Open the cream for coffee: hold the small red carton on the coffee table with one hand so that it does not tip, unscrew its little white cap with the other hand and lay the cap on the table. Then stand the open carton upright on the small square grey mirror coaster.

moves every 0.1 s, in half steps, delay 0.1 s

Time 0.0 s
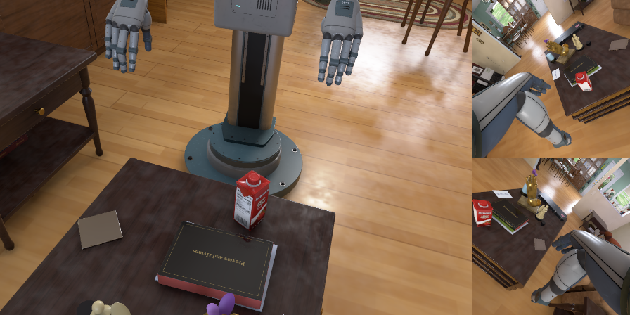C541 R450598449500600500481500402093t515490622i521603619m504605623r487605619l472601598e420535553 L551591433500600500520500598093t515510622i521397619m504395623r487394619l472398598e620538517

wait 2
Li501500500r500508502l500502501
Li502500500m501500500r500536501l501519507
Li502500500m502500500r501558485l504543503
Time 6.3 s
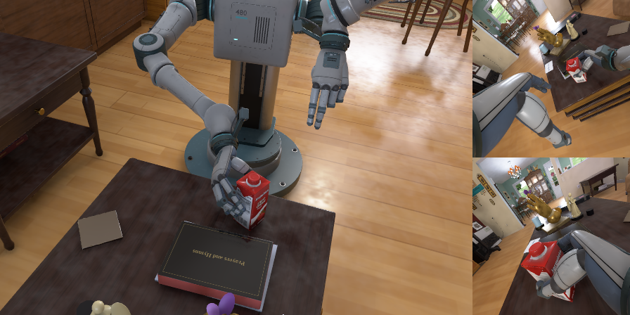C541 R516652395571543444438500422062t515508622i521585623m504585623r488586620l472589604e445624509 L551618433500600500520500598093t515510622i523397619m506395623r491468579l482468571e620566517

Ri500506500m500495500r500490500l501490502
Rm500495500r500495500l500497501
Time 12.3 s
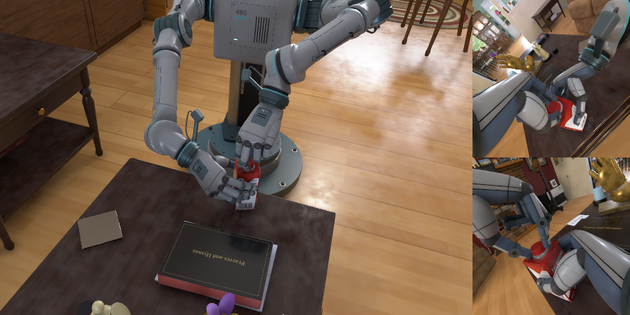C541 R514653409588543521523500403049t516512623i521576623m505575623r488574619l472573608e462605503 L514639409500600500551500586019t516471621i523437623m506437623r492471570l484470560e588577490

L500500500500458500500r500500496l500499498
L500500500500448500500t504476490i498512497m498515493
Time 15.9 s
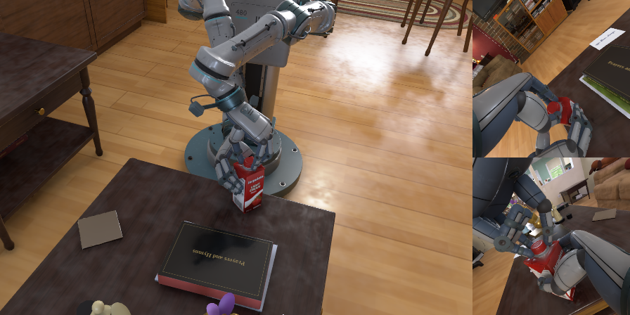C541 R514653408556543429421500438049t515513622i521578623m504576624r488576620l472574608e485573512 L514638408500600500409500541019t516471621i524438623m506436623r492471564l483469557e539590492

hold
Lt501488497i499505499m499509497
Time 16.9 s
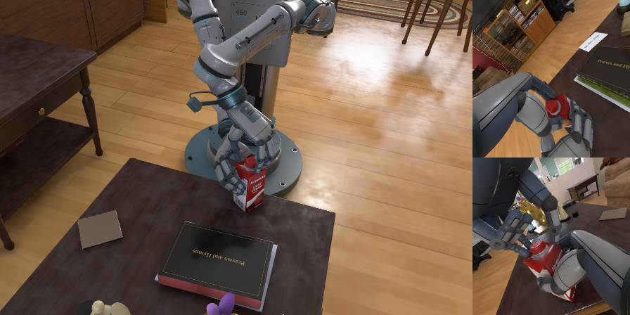C541 R515653409565543437430500428049t516513623i521577623m504576623r488575620l472574608e475574510 L514638408501600500419501558044t515481622i524423623m506421623r492471569l482469561e546580493

R496500496501464499500 L500500500500552503500l500498504e556456505
R497500497500464500500 L500500500500552500500i500501500l500499505
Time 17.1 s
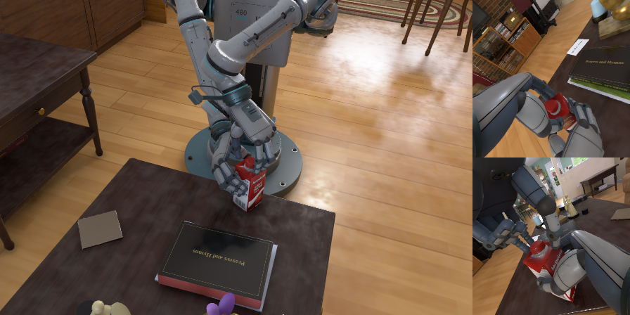C541 R515653409573543447441500419049t516513623i521577623m504576623r488575620l472574608e466576509 L514638408500600500432500574046t515483622i524422623m506421623r492469575l482468565e553574493

R496502498500464500500 L499498501500554500500
R499502499501464499500t498519495 L500498500501552501500l500500501
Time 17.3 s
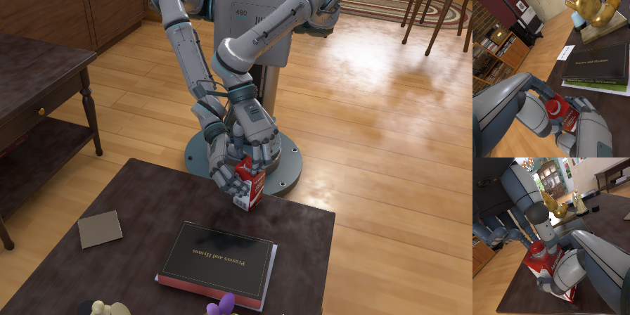C541 R515653409580543457453500412049t517513623i521577623m504576623r488574620l472574608e457581509 L514638408500600500448500586046t515483622i523423623m506422623r491469577l482467568e559570494

R500504500501466499500 L500500500500548500500l500500501
R513506502501470499500 L500500500500538500500
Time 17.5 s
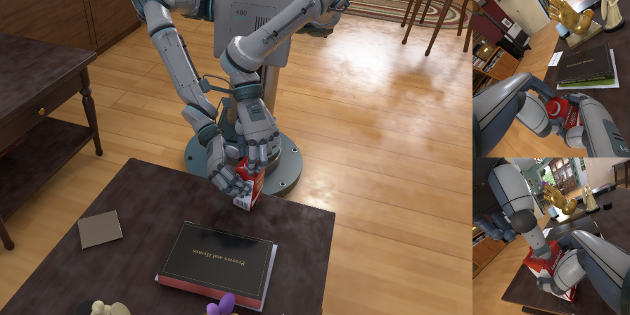C541 R516652409585543469465501406049t516513623i521577623m504576623r488574620l472574608e447588509 L514638409500600500466500594046t515483622i524423623m506422623r491469578l482468569e565568494

R510504502501478499500 L500500500500528500500
R483506494501488501500 L501502499501522501500l500500501
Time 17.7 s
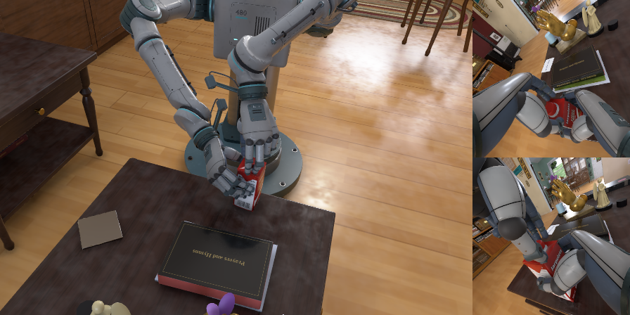C541 R518652409588542479476500403049t516513623i521577623m504576623r488575620l472574608e438602511 L514638409501600500481500598046t515483622i524423623m506422623r491469578l482468570e569568493

R478508493501490501500 L501502499501520501500
R490508498500486500500e507578513 L501500499500520500500
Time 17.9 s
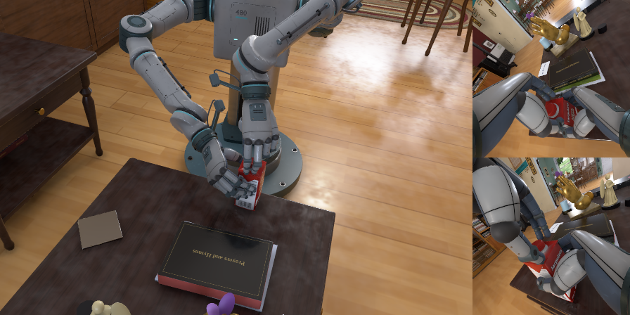C541 R516652409589543483481500402049t518513623i521577623m504575623r488574620l472574608e434615513 L514638409500600500490500599046t515483622i524423623m506422623r491469578l482468570e572568493

R496508498501478499500t495519495e524572505 L500500500500530500500
R497508497501470499500e541558495 L499502499500544500500
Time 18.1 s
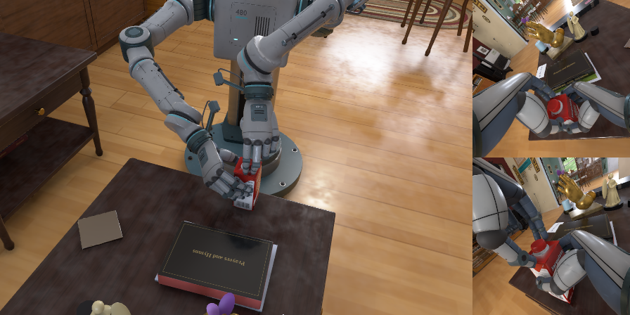C541 R515652409589544487486500401049t519513623i521577623m504575623r488573620l472574608e434623515 L514638409500600500498500600046t515483622i524423623m506422623r491469578l482468570e575568493

R503510497501464499500t493520495 L501502499501552501500
R503510497500464500500 L501500499501552501500
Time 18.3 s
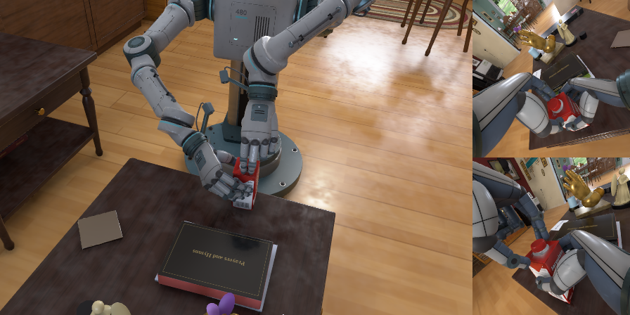C541 R514652408590543497497500400049t519513623i521577623m504575623r488573620l472574608e439630514 L514638409501600500514500599046t515483622i524423623m506422623r491469578l482468570e579569492

R504508499500468500500 L500502497500546500500
R506508500501472499500 L500502497500538500500
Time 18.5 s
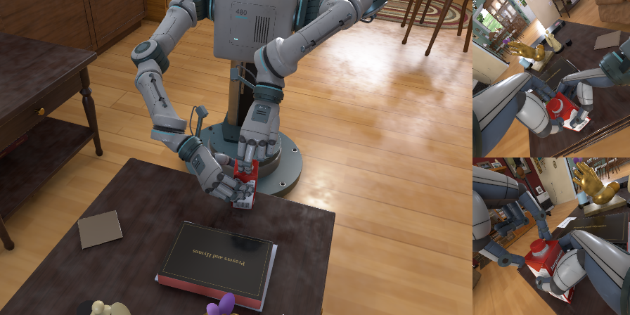C541 R514652408590543509510500400049t519513623i521577623m504575623r488573619l472574608e445631512 L514638409500600500534500594046t515483622i524423623m506422623r491469578l482468570e584572491

R506508500501482499500t492520495r500497500 L500500497500524500500
R507508502500492500500
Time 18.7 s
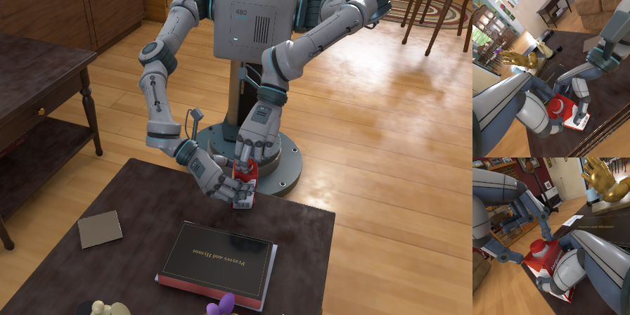C541 R514652409589543518520500402049t518513623i521577623m504575623r488574619l472574608e451629509 L514638409500600500547500588046t515483622i524423623m506422623r491469578l482468570e587575490

hold
L500502500
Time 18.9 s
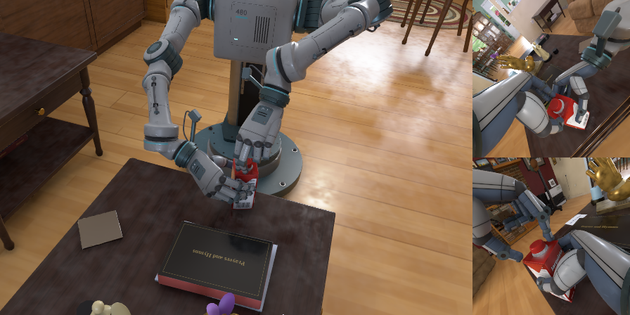C541 R514652409588543521523500403049t517513623i521577623m504575623r488574620l472574608e454628508 L514638409500600500551500586046t515483622i524423623m506422623r491469578l482468570e588576490

hold
hold
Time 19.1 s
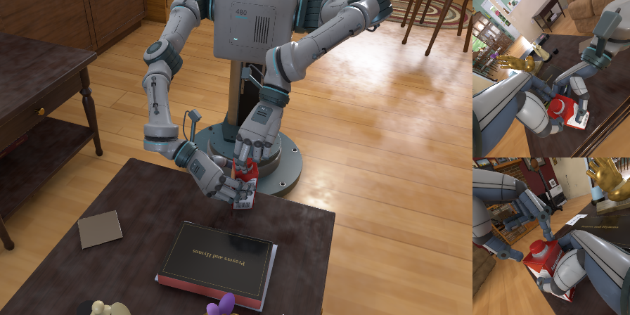C541 R514652409588543521523500403049t516513623i521577623m504575623r488574620l472574608e454628508 L514638409500600500551500586046t515483622i524423623m506422623r491469578l482468570e588576490

hold
L500504497
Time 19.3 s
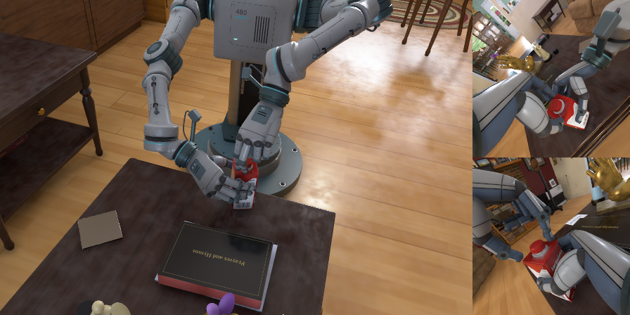C541 R514652409588543521523500403049t516513623i521577623m504575623r488574620l472574608e454628508 L514638409500600500551500586046t515483622i524423623m506422623r491469578l482468570e588576490

hold
L499504499
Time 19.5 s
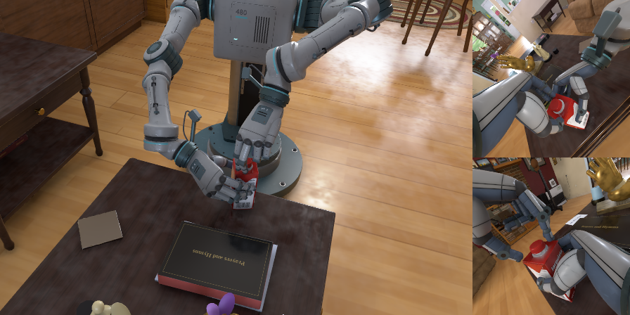C541 R514652409588543521523500403049t516513623i521577623m504575623r488574620l472574608e454628508 L514638409500600500551500586046t515483622i524423623m506422623r491469578l482468570e588576490

hold
hold
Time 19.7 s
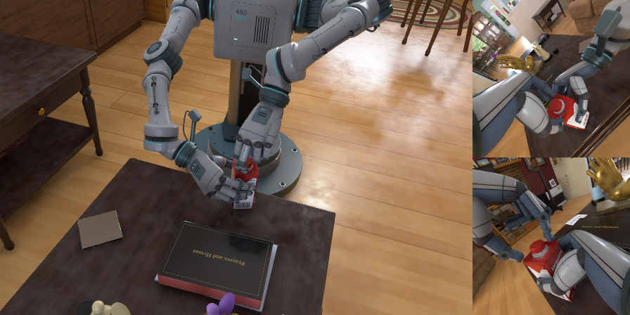C541 R514652409588543521523500403049t516513623i521577623m504575623r488574620l472574608e454628508 L514638409500600500551500586046t515483622i524423623m506422623r491469578l482468570e588576490

Rt493520495r501495499 L497502500t500499500i500502500m500502500
L493502501t500489500i500512500m500512500
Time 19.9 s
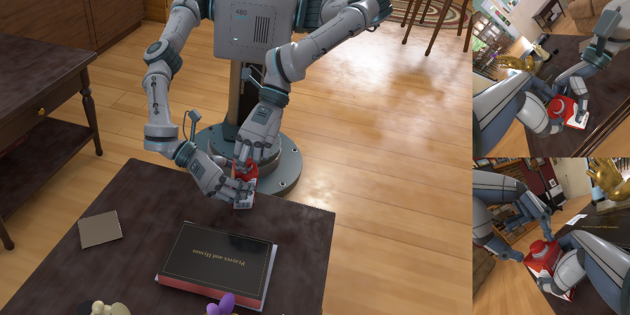C541 R514652409588543521523500403049t516513623i521577623m504575623r488574620l472574608e454628508 L514638409500600500551500586046t515483622i524423623m506422623r491469578l482468570e587576490

hold
Lt500489500i500512500m500512500
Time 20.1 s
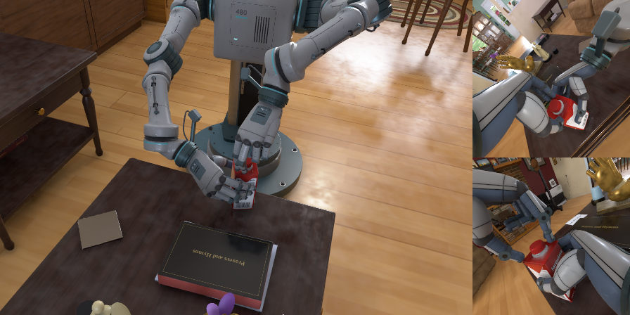C541 R514652409588543521523500403049t516513623i521577623m504575623r488574620l472574608e454628508 L513638409500600500551500586040t515481622i524426623m506426623r491469578l482468570e587576490

Lt500491500m500505500
Lt500498500i500500499m500499500
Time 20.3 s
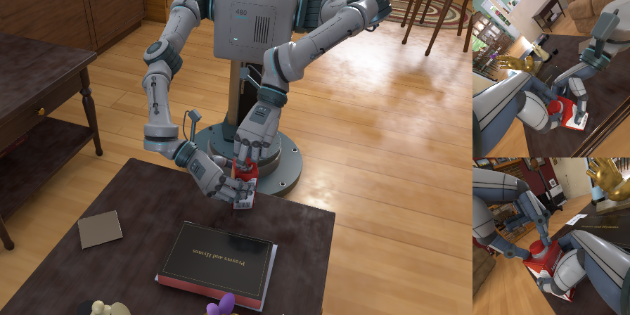C541 R514652409588543521523500403049t516512623i521576623m504575623r488574620l472574608e454628508 L513638409500600500551500586023t515472622i524435623m506435623r491469578l482468570e587576490

Lt500496498i499504499m500503498
L499504499501498501500t501486494i498510497m499510496r500501496l501500497
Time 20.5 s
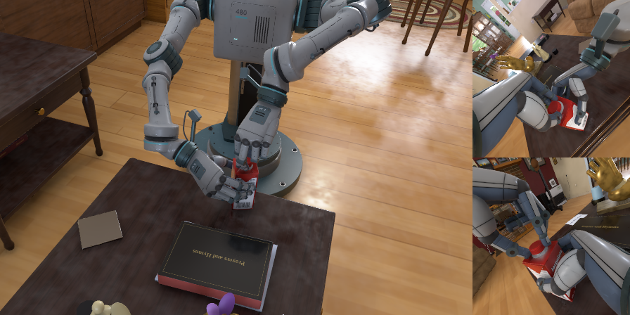C541 R514652409588543521523500403049t516512623i521576623m504575623r488574620l472574608e454628508 L513638409500600500551500586022t515472622i524435623m506434623r491469578l482468570e587576490

R507508499500510500500 L500502497501484501500t503477490i498516496m499515494l502501496
R506508500501522501500 L501502499500470500500t503475489i498516495m499514494r500501496
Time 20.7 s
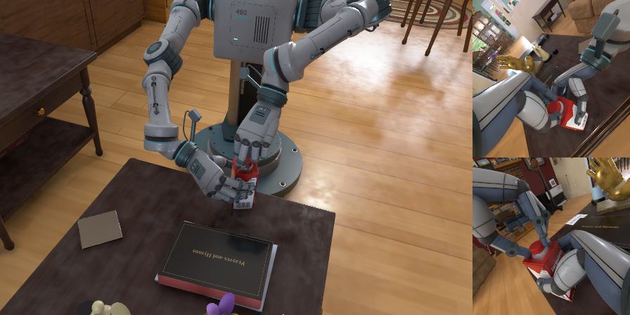C541 R514652409588543521523500403049t516512623i521576623m504575623r488574620l472574608e454628508 L513638409500600500550500587021t515471621i524435623m506435622r491469577l482468569e587576490

R504508502501530501500i500494500r500497500 L499502501499456499500t504475489i498515496m500514494r500501496l502501496
R504508502500534500500 L500500500500448500500r500501496l501501496
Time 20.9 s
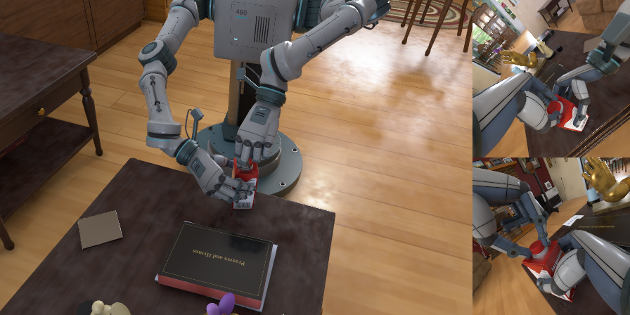C541 R514652409589543514515500401049t516512623i521576623m504575623r488574620l472574608e447630510 L513638409500600500540500591019t515470621i524436623m506436622r492469575l483469566e585574490

R504508502500536500500e447490525 L499500499500446500500r500501496l501501496
R506508503500536500500r500495499e456466514 L499500499500450500500t504476490r500501496l501500496
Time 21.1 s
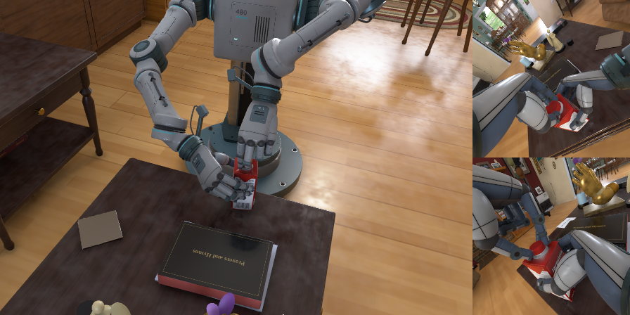C541 R514652409590543502503500400049t515512623i522576623m504575623r488574620l472574608e441630513 L513638409500600500522500598019t514470621i524436623m506436622r492470573l483469564e581571491

R507508502500530500500e467446506 L499500499501458499500t504477491i497514496m499513495r500501496l501500497
R507508505500520500500e482446498 L500500500501470499500t504478491i497513496m499512495r500501496l500500497
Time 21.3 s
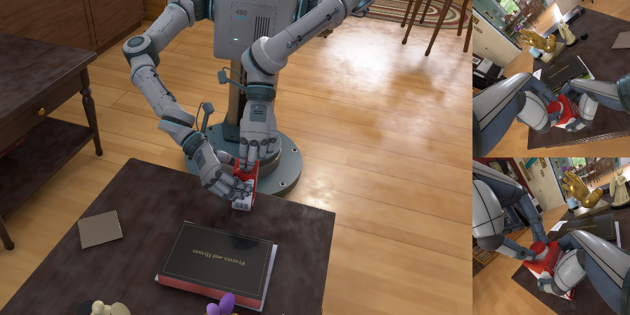C541 R514652408590543490489500401049t514512623i522576623m504575623r488575620l472574608e435627515 L513638409500600500503500600019t514470621i524437623m507436622r492471571l484470561e576569492

R519510512501510499500e496492498 L500502500500476500500t505479492i498512497r500501496
R518510511503510500500t497520494e502548511 L499502501500476500500t504480492m499511496r500500496l500499498
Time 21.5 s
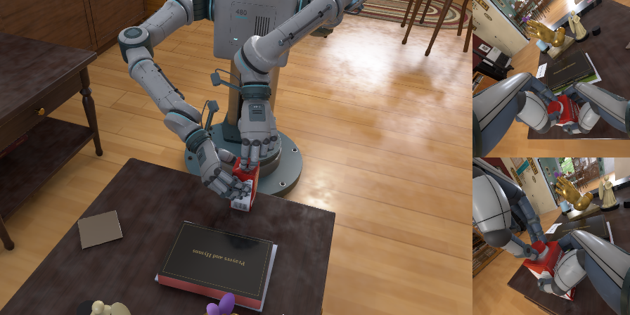C541 R514652409589543483481500402049t514512623i522576623m504575623r488575620l472574608e433621515 L513638409500600500491500600019t514470621i524437623m506436622r492471568l484470559e572568493

R510512505503520500500e509582522 L497500500500470500500i498511497m499510496
R506512503501530499500t498518495i499491499m501483495e517588525 L497502497500460500500i498510497r500500497
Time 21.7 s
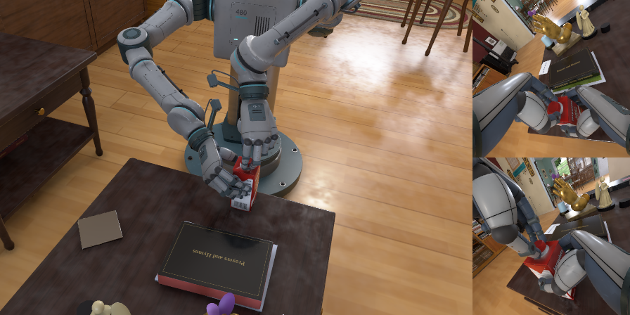C541 R514652409588543479477500403049t513514622i522578623m504577623r488576620l472575608e432625517 L513638409500600500482500598019t514471621i524438623m506436622r492472566l483470558e570568493

R506512503500536500500 L497502497501450499500t505481493r500500497
R508512503501538501500 L499502499501446499500
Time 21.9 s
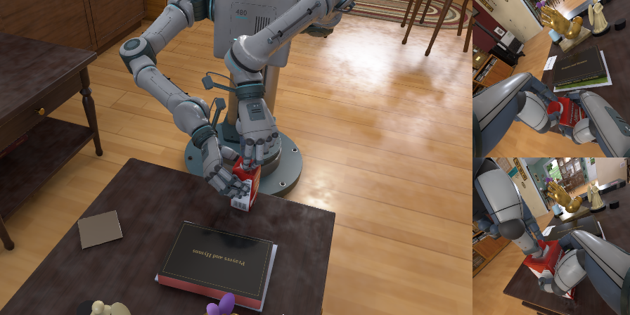C541 R514652409585543470467500406048t514514622i522578623m505577623r488576620l472575608e434634519 L513638409500600500468500595019t514471621i524437623m505436622r492471565l483469557e566568493

R510512505501536499500 L499502499500448500500t505479492i498511497
R511512506501536499500 L499502499500446500500
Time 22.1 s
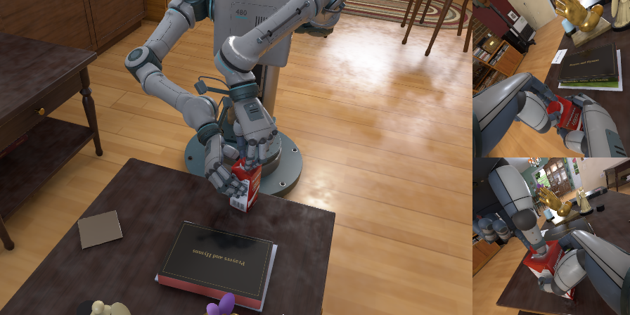C541 R514652409580543458454499411048t515514622i521577623m505577623r488576620l472574608e437642521 L513638409500600500449500586019t515471621i524437623m505437622r492472564l483469556e559570493

R513512505501536499500 L499502499501446499500t503478491i498513497
R517510506503536500500e530504486 L499502499501446499500
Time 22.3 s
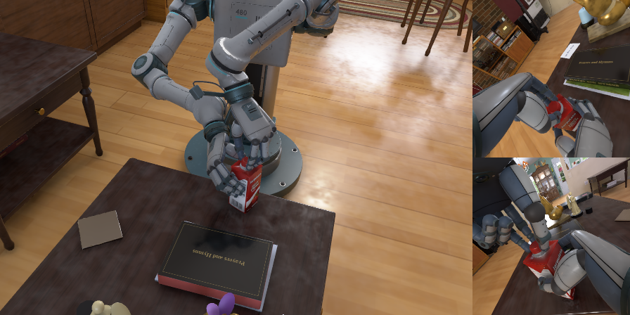C541 R514651409573543447442499418048t515514622i521577623m505577623r488576620l472574608e441647522 L513638409500600500433500574019t516471621i523437623m505437622r492472564l483469556e553573493

R513508505501534499500t498518496r500494499e506464471 L499504499500450500500m501510496
R510508505501528499500e508470473 L500504497500458500500
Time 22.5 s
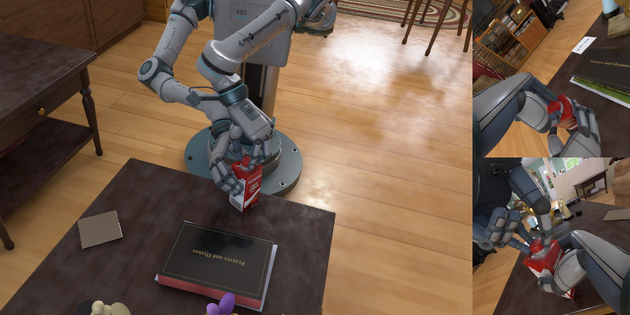C541 R514651409565543438431499427048t515514622i521578623m505577623r488576620l472574608e444648521 L513637409500600500419500559019t516470621i524437623m505437622r492472564l483469556e546579493

R510508505501518499500e515488484 L497500500501472501500t502480492
R511508503501508499500e512496492 L497496500501488501500t502480493i498512497m500509497
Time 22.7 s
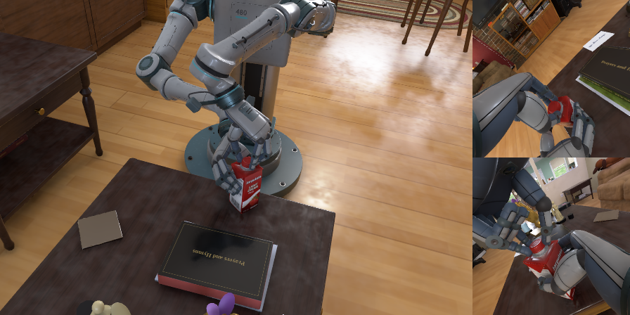C541 R514652408557542429422499437049t515514622i521578623m505577623r488576620l472574608e445644518 L513637409500600499410500543019t516471621i524437623m506437622r492472564l483469556e538591493

L499494501t502481493i498511497
L499496501
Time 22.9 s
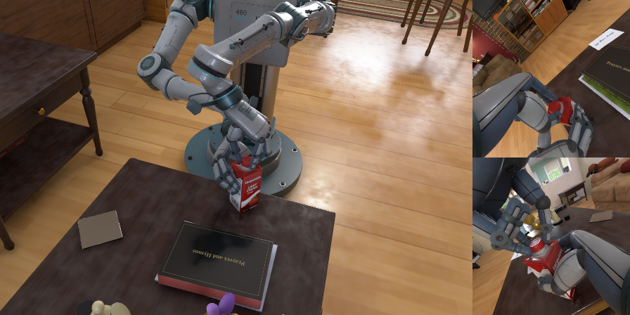C541 R513652408555542428421499439049t515514622i521578623m505577623r488576620l472574608e446644518 L513637409499600500408500540019t516471621i524437623m507437622r492472564l483469556e538593493

L500498500t502483494m499509496
R511508503
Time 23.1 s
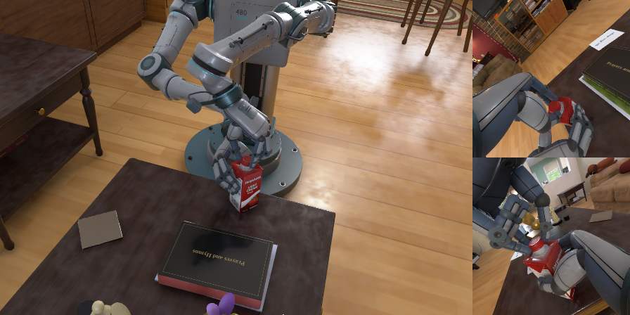C541 R513652408555542428421499439049t515514622i521578623m505577623r488576620l472574608e446644518 L513636409499600500408500540019t516470621i524436623m507436623r492472564l483469556e537592493

Lt502481494i498513497m499510496
L499498499t502480493m500510496
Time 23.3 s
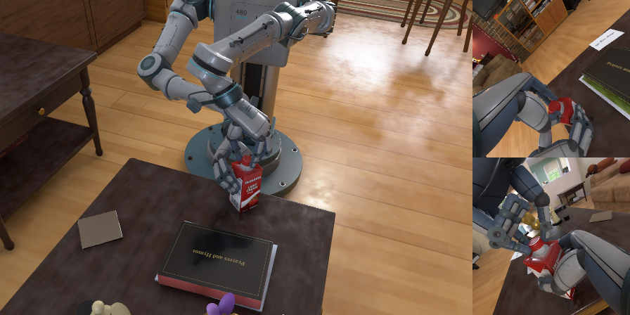C541 R514652408555542428421499439049t515514622i521578623m505577623r488576620l472574608e446644518 L513636409500600500408500540019t516470621i524436623m506436622r492472564l483469556e538592493

L500490500
L501482499501506499500
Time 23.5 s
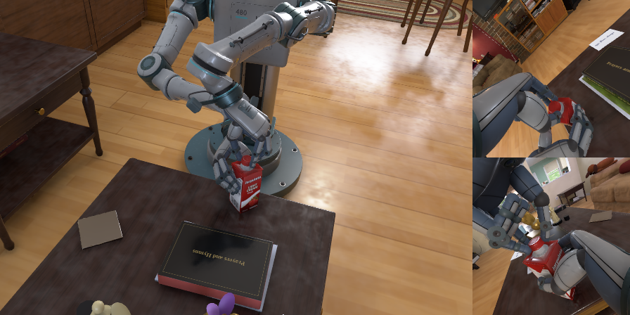C541 R514652408555542428421499439049t515514622i521577623m505577623r488576620l472574608e446644518 L513636409499600500408500540019t516471621i524437623m506437622r492472564l483469556e537593493

L503472497500520500500t501481493i498510497m500508497
R501504501 L499470496500528500500t501482493i498509497m500507497
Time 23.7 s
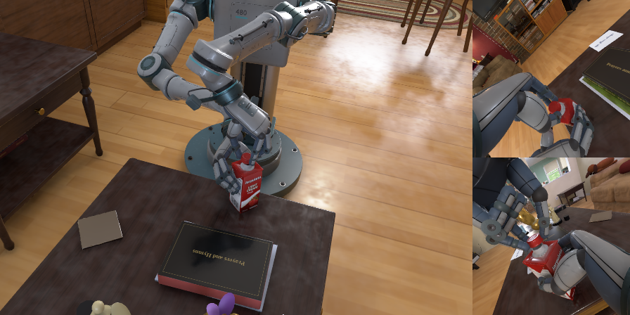C541 R514652408555542428421499439049t515514622i521577623m505576623r488576620l472574608e446644518 L513634409500600500409500542019t516471621i524438623m506437622r492472564l483469556e537592493

R480494502 L492466488500526500500t501483494
R451484496 L491474476500522500500
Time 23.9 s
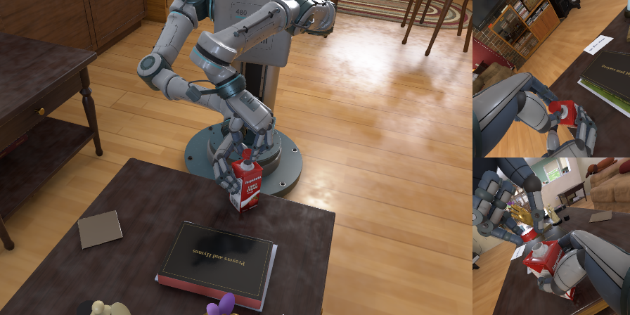C541 R513652409555542428421499439049t515513622i521577623m505576623r488576620l472574608e445644518 L513630408500600500414500551019t515471621i524438623m506437622r492472564l483469556e541583494

R427470491501500499500 L491482470500524500500i498509498
R416464488501502499500t500520495i500493499m500485495 L493492471500528500500
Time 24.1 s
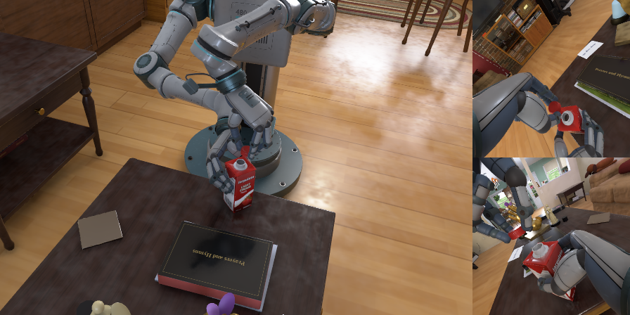C541 R507651408555543428421500439049t514513623i521577623m505576623r488575620l472574608e441643519 L512627406500600500419500559019t515471621i524438623m506437622r492472564l483469556e541584494

R406470486 L493510477500530500500
R405478482501502499500 L495528483499528501500
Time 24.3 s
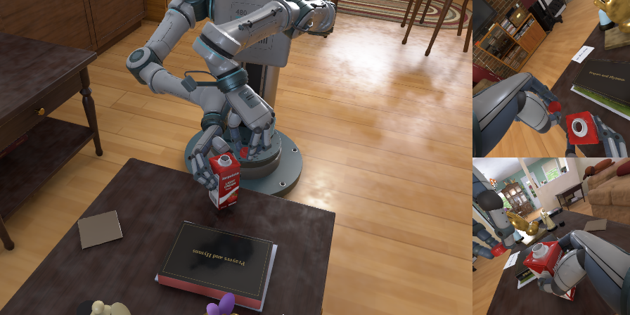C541 R498647406554543428420500440049t514513623i521577623m505576623r488575620l472574608e436640521 L511626403500600500426500567019t515471621i523437623m506437622r492472564l483469556e541586493

R405482479 L498540489499528501500
R403484475500502500500e470482517 L497552494499528501500
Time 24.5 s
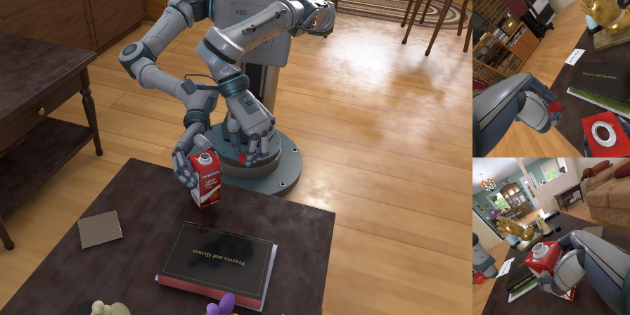C541 R487645404554543428420501441049t515513623i521577623m504576623r488575620l472574608e431637523 L511629401500600500433500575019t515471621i523437623m506437622r492472564l483469556e544583492

R402490473 L499564499500530500500e537480493
R404496472500502500500 L501572501500530500500e536488492
